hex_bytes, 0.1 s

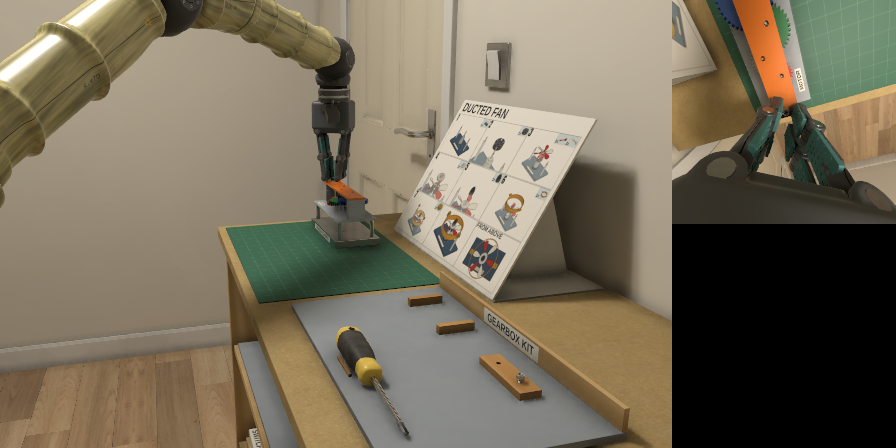R -7 244 1370, 0 100 1, -95 -1 31, 15. Base. Camera 360, 0 25 97, 100 1 0

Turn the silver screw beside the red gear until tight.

80281F7FB7FD813537DE0800800800
